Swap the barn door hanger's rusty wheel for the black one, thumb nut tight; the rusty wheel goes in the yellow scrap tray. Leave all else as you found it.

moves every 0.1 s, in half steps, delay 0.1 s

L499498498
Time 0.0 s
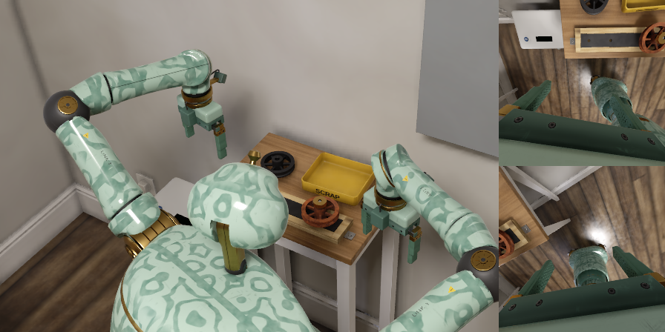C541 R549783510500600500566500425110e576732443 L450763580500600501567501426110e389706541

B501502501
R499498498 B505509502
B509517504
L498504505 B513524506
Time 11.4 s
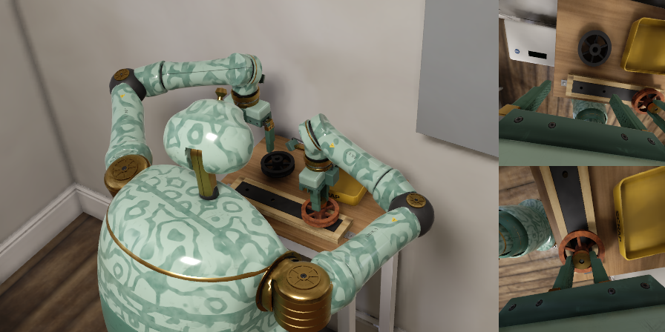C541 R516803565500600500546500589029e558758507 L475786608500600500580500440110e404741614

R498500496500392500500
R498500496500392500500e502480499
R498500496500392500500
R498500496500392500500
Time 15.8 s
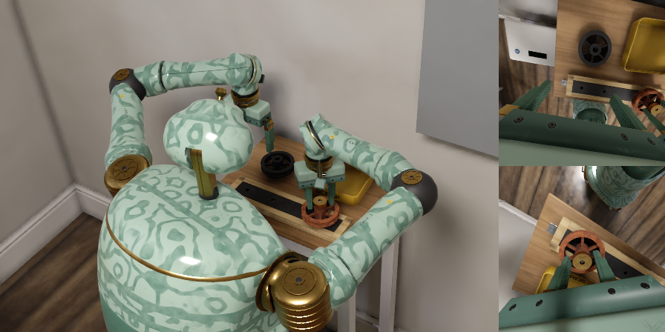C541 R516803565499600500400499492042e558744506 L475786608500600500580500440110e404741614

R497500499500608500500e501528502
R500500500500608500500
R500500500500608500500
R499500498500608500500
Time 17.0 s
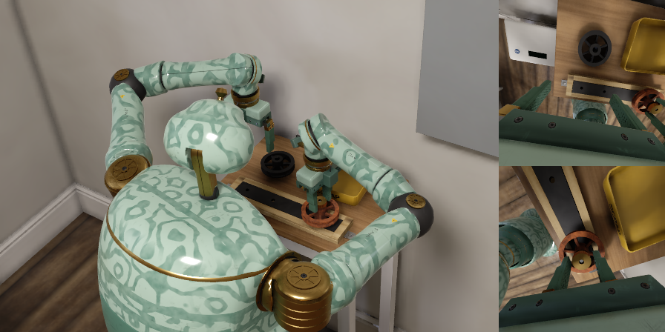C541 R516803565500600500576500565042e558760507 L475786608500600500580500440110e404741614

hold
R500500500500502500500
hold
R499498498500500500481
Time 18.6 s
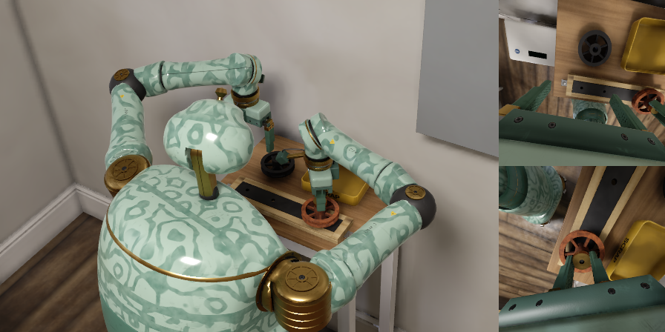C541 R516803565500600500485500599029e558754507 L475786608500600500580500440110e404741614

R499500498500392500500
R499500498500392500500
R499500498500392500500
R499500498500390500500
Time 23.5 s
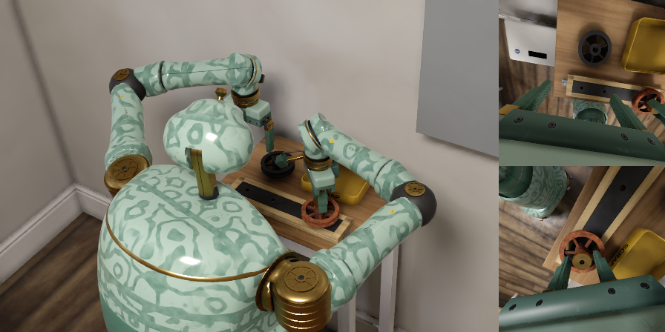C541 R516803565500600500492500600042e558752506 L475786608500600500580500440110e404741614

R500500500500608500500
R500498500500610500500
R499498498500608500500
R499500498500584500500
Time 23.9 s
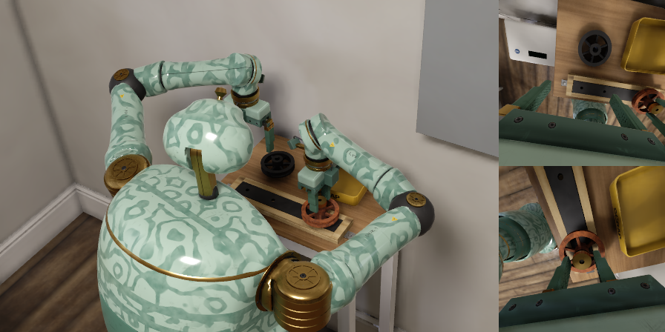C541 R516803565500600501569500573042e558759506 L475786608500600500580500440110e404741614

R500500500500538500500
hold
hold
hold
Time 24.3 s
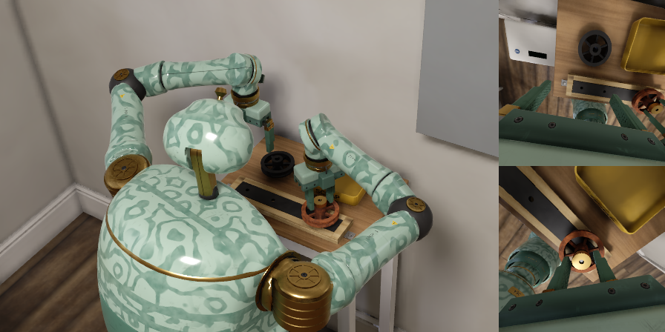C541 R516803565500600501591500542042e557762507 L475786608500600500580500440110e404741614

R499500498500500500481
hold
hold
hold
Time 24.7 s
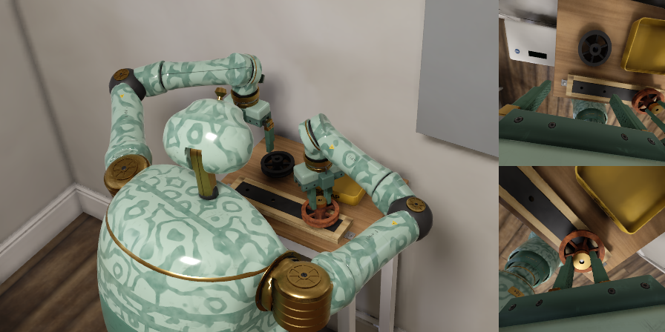C541 R516803565500600501591500542029e557762507 L475786608500600500580500440110e404741614

R499498498500474500500
R499498498500430500500
R499498498500402500500
R499498498500392500500
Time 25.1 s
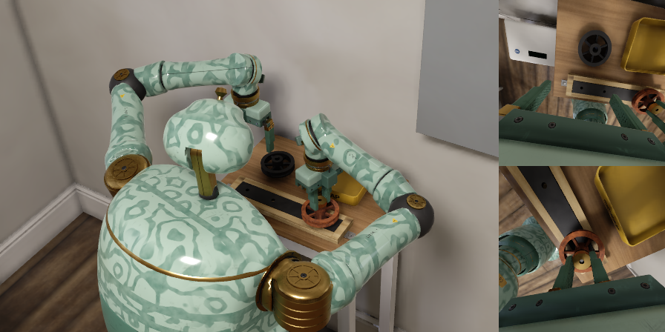C541 R516803565500600501571500570029e558760506 L475786608500600500580500440110e404741614

R499498498499392498500e503476501
R499498498499392498500
R499498498500392500500
R499498498500392500500
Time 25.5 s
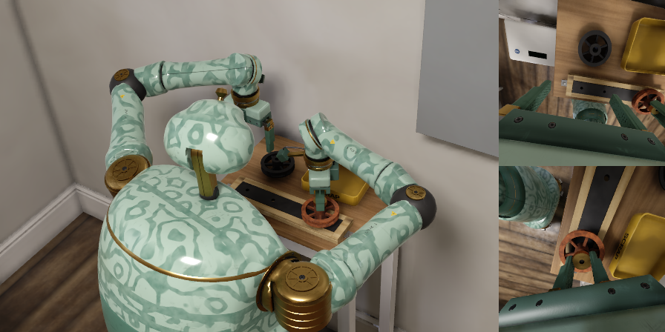C541 R516803565500600500495500600029e559754506 L475786608500600500580500440110e404742614

R499498498500392500500
R499498498502392499500
R498498496502392499500
R498498496500392500500
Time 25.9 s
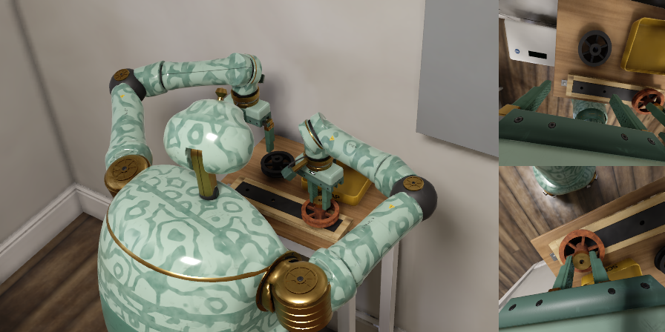C541 R516803565500600500422500563029e558748506 L475786608500600500580500440110e404741614

R499498498500392500500
R498498496501392502500
R498498496501392502500
R500498496500392500500
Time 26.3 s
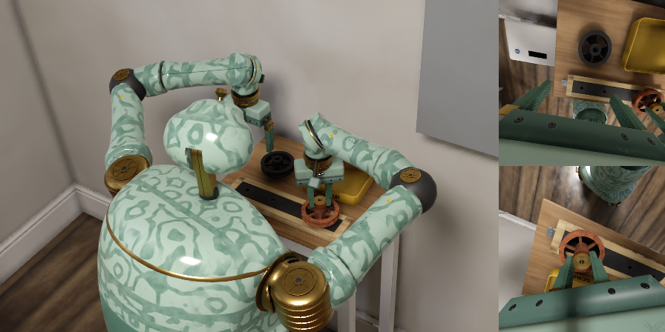C541 R516803566500600500401500485029e558743506 L475786608500600500580500440110e404741614

R500498496500390500500
R501498497501392502500
R501498497501392502500e499492498
R501498497500392500500
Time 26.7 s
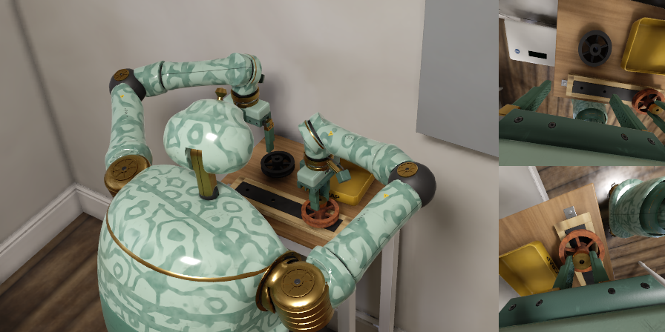C541 R516802565500600501445500416029e557738506 L475786608500600500580500440110e404741614

R501498497500392500500
R501498497500392500500
R501498497500392500500
R501498497500390500500
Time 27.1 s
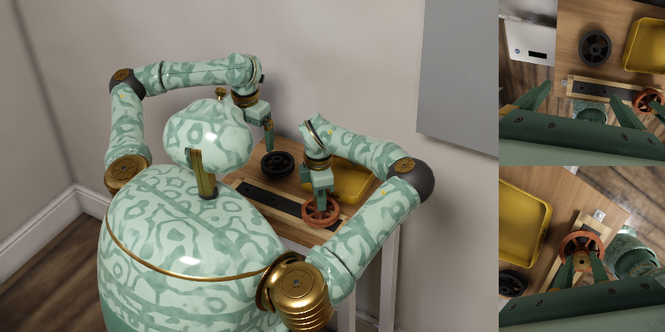C541 R516802565500600500525500403029e556736506 L475786608500600500580500440110e404741614

R501498497502392499500
R501498497503392501500
R501498497501418502500
R501498497500460500500
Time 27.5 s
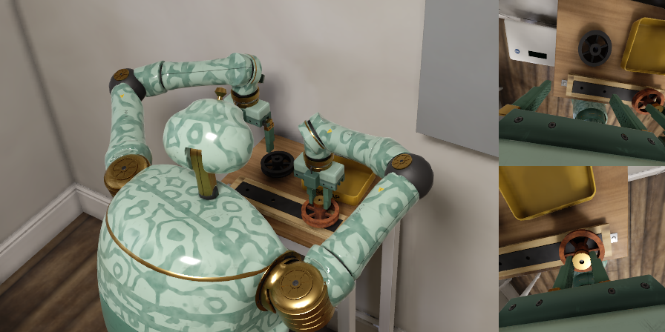C541 R516802565500600500587500451029e556733506 L475786608500600500580500440110e404741614

hold
hold
R501498497500502500513
hold
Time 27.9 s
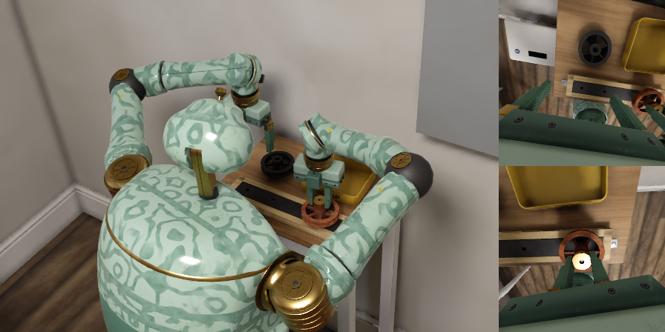C541 R516802565500600500592500461029e555732506 L475786608500600500580500440110e404741614

hold
hold
R498498501500508500500
R498498501500546500500
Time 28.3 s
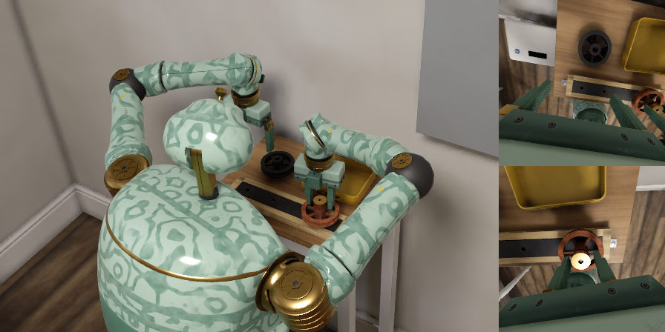C541 R516802565500600500591500459042e556732506 L475786608500600500580500440110e404741614

R497500499500588500500
R499500498500606500500
R500500500500608500500e506518499
R500498500500608500500
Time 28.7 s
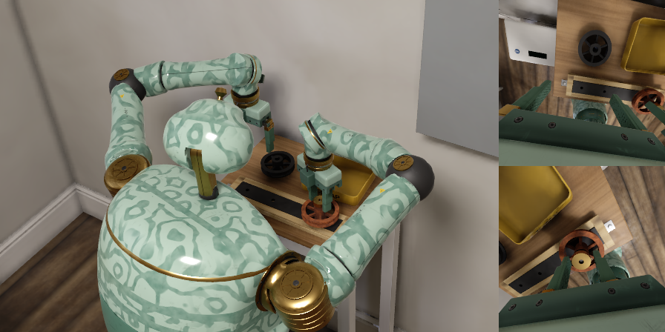C541 R516802565500600500547501412042e556734506 L475786608500600500580500440110e404741614

R500498500499608498500
R499500498500608500500
R499500498500608500500
R499500498500608500500
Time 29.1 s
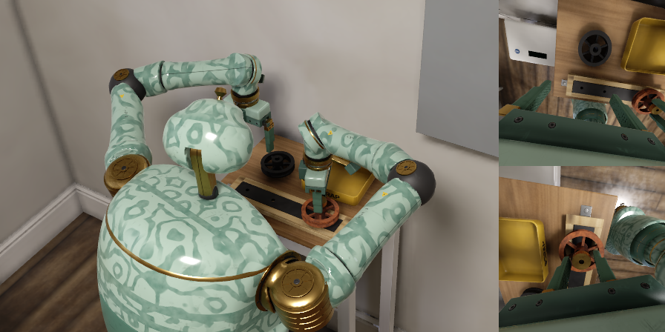C541 R516802565500600500467500406042e557737506 L475786608500600500580500440110e404741614

R499500498500610500500
R500498500500610500500
R500498500500608500500e506526499
R499500498500608500500
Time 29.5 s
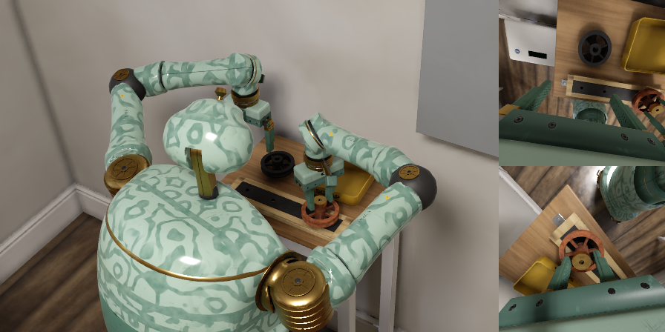C541 R516802565500600501408500462042e558740506 L475786608500600500580500440110e404741614

R499500498500608500500
R500498500500608500500
R500500500498608501500
R500500500498608501500
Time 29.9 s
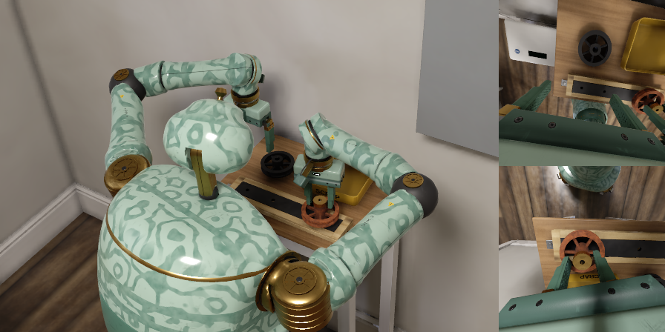C541 R516802565500600501410499543042e559745506 L475786608500600500580500440110e404741614

R499500498499608498500
R497498499499608498500
R497498499500608500500
R500500500500608500500
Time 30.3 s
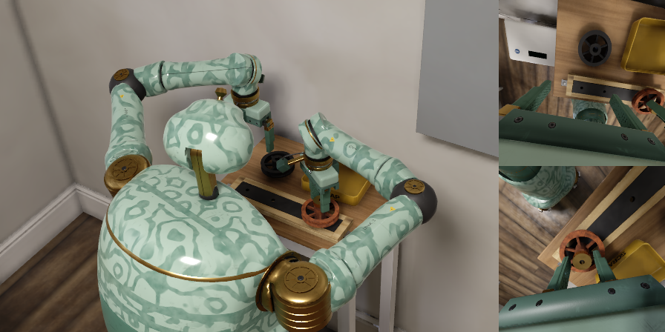C541 R516802565500600500472500596042e559750506 L475786608500600500580500440110e404741614

R500500500500608500500e498532501
R499500498500608500500
R499500498500608500500
R500500500500608500500
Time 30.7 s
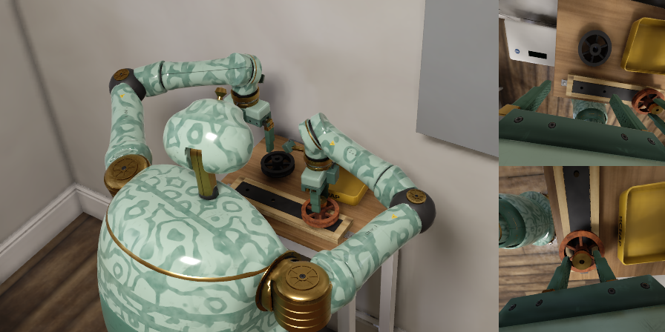C541 R516803565500600501552500585042e558756506 L475786608500600500580500440110e404741614

R500498500498602501500
R499498498498562501500
R499500498500520500500
hold
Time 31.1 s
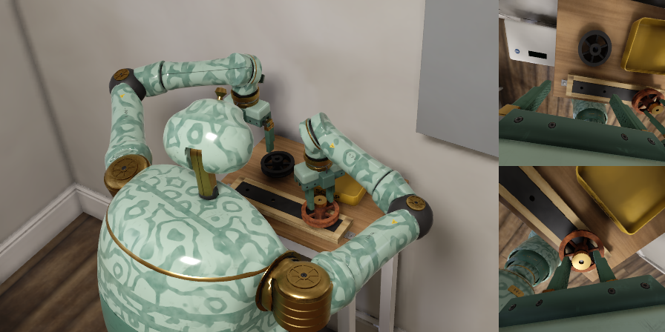C541 R516803565499600500591500542042e557761507 L475786608500600500580500440110e404741614

hold
R499498498500500500481
hold
hold
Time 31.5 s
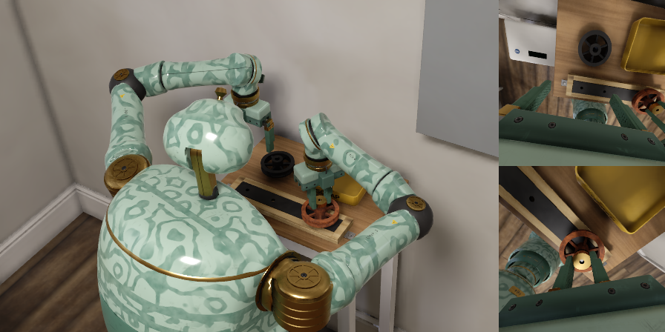C541 R516803565500600500591500541029e558761507 L475786608500600500580500440110e404741614

hold
R500498500500492500500
R499498498500452500500
R499498498500412500500
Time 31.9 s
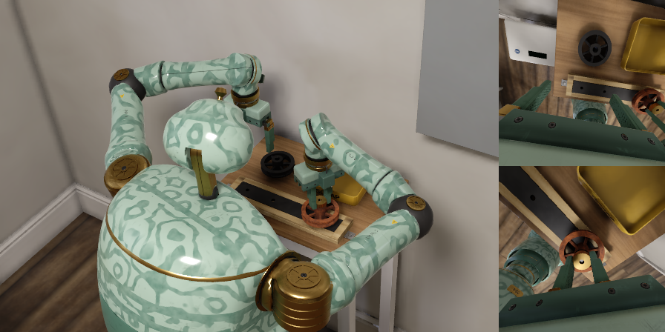C541 R516802565499600500588500548029e558761507 L475786608500600500580500440110e404741614

R499498498499396498500
R499498498502390499500
R499498498500392500500
R498498496500392500500
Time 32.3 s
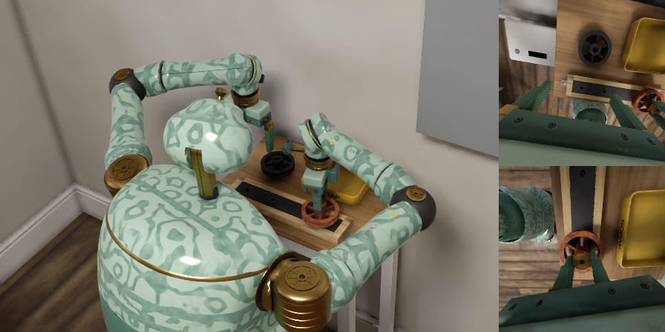C541 R516802565499600500526500597029e558755506 L475786608500600500580500440110e404741614

R498498496502392499500e502480499
R499498498502392499500
R499498498500392500500
R498498496502390499500
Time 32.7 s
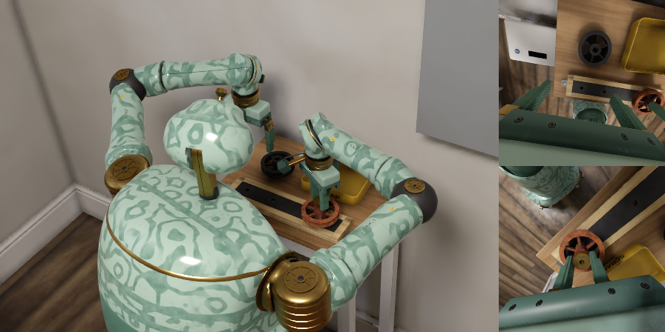C541 R516802565500600500446500584029e559749506 L475786608500600500580500440110e404741614

R498498496502390499500
R498498496500392500500
R498498496500392500500
R498498496500392500500
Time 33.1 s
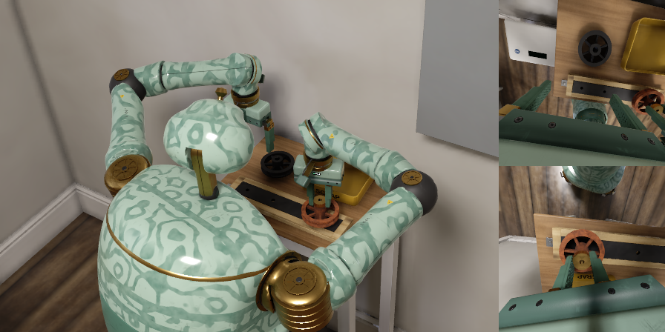C541 R516802565500600500401500516029e558744506 L475786608500600500580500440110e404741614

R498498496500392500500
R498498496500390500500
R498498496500390500500
R499498498500392500500
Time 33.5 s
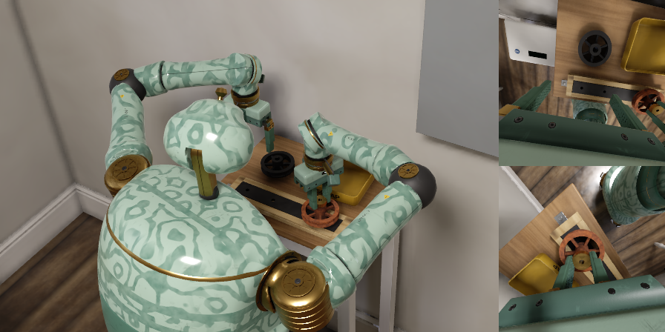C541 R516802565500600500422500438029e557739506 L475786608500600500580500440110e404741614

R499498498501392502500
R499498498501390502500
R499498498500392500500
R499498498502392499500
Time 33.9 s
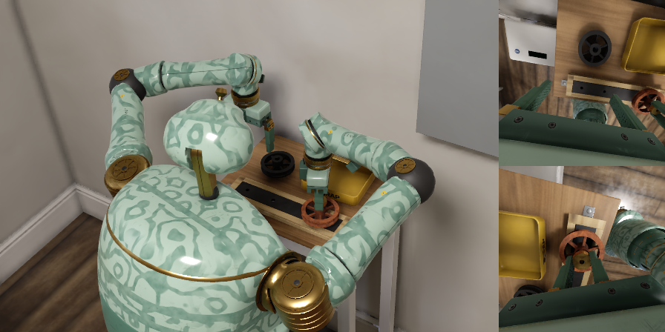C541 R516802565500600500494500400029e556736506 L475786608500600500580500440110e404741614

R499498498500392500500e499494498
R499498498500390500500
R499498498503390501500
R499498498501398502500
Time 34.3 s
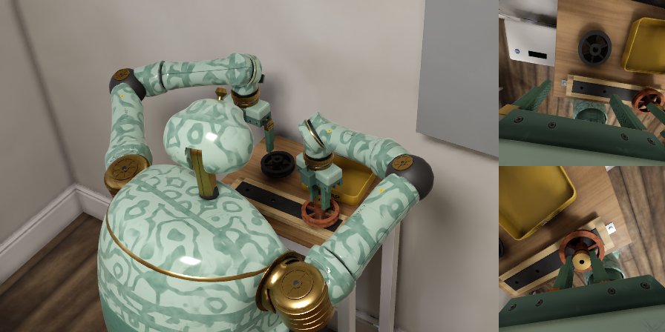C541 R516802565500600500570500429029e556734506 L475786608500600500580500440110e404741614

R499498498500438500500
hold
R499498498500498500500
hold
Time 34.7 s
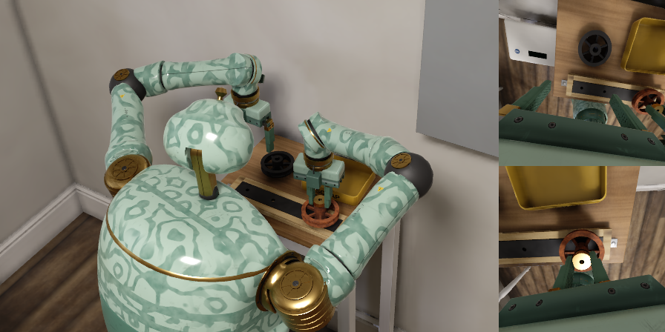C541 R516802565500600500592500460029e555732506 L475786608500600500580500440110e404741614

R499498498500500500513
hold
hold
hold
R499498498500508500500
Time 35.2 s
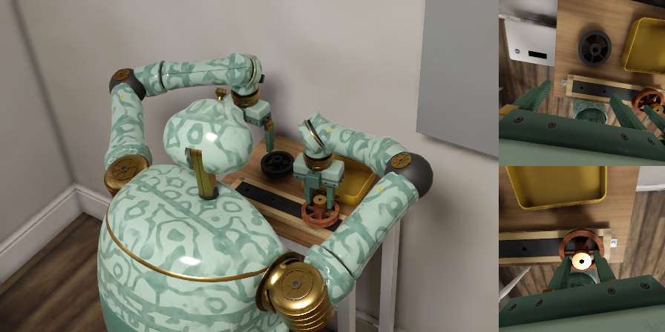C541 R516802565500600500592500460042e555732506 L475786608500600500580500440110e404741614

R499498498500546500500
R499500498500588500500
R500500500500606500500
R500500500500608500500
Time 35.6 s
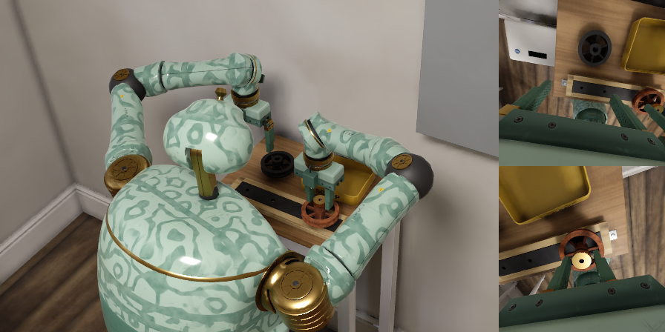C541 R516802565500600500572500431042e556733506 L475786608500600500580500440110e404741614

R499500498500608500500
R499498498500608500500
R499498498500610500500e506518499
R500500500500610500500
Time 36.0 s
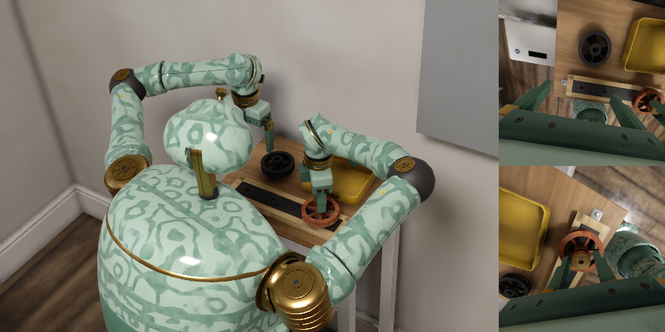C541 R516802565500600500498500400042e556735506 L475786608500600500580500440110e404741614

R500500500500608500500
R499498498500608500500
R499500498500608500500
R499500498500608500500
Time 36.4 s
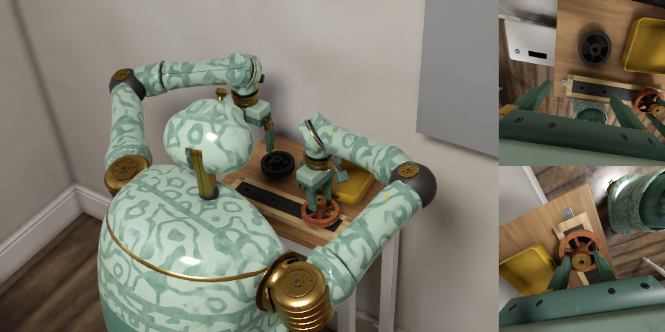C541 R516802565500600501424500435042e558739506 L475786608500600500580500440110e404741614

R499500498498608501500
R499498498498608501500e503522501
R500498500499608498500
R500500500499608498500
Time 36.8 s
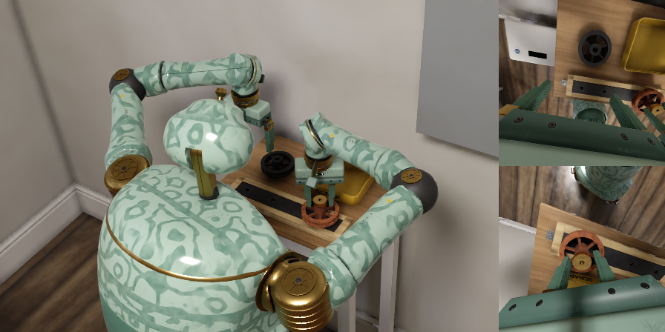C541 R516802565499600500401499513042e558743506 L475786608500600500580500440110e404741614

R497500499500608500500
R500500500500608500500
R500500500500608500500
R499498498499608498500e499528503
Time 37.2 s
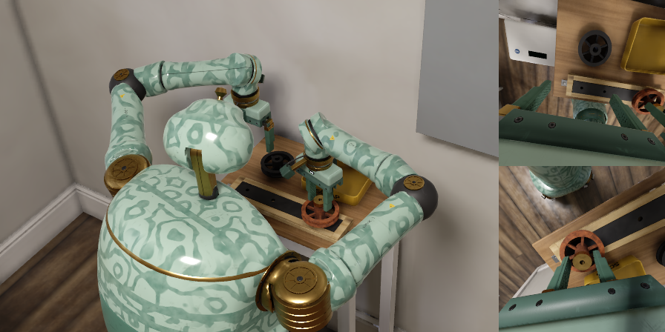C541 R516802565500600500443499582042e559748506 L475786608500600500580500440110e404741614

R499500498497608499500
R500500500500608500500
R500498500500608500500
R499498498500608500500
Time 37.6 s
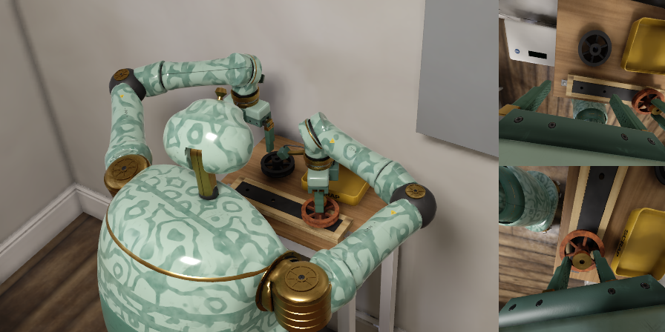C541 R516802565500600500523500597042e559754506 L475786608500600500580500440110e404741614

R497500499500608500500
R499500498500600500500
R500500500500562500500
hold
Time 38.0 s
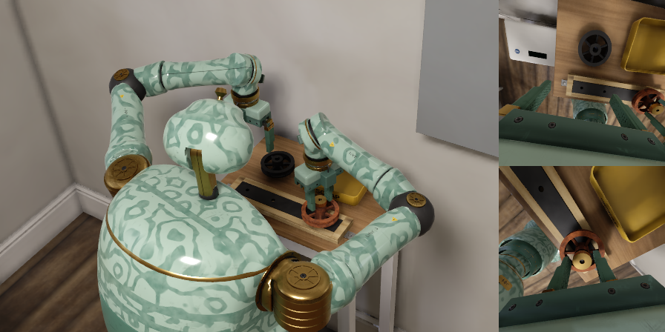C541 R516802565500600500587500550042e558759506 L475786608500600500580500440110e404741614

hold
hold
R499498498500500500481
hold
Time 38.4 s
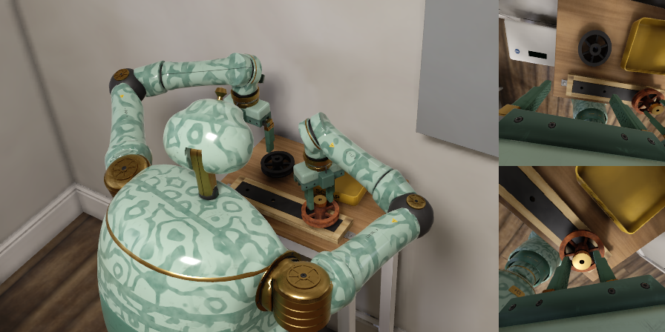C541 R516802565500600500591500542042e558760507 L475786608500600500580500440110e404741614

hold
hold
R499498498500474500500
R499498498500430500500
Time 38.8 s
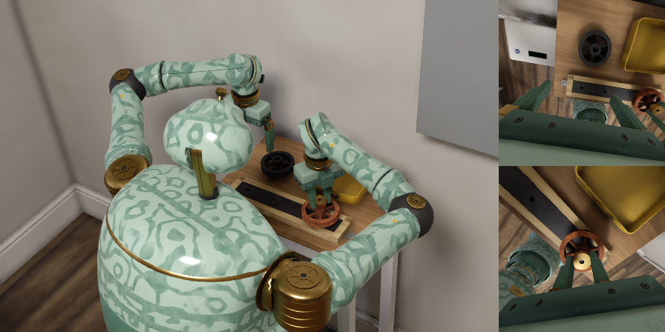C541 R516802565500600500591500542029e558760507 L475786608500600500580500440110e404741614

R499498498500402500500
R499498498500392500500
R499498498500390500500e502478499
R499498498500392500500
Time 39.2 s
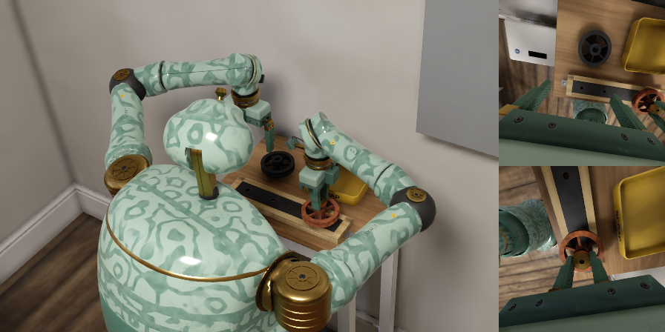C541 R516802565500600500546500589029e558754506 L475786608500600500580500440110e404741614

R499498498502392499500
R499498498502392499500
R499498498500392500500
R499498498500392500500
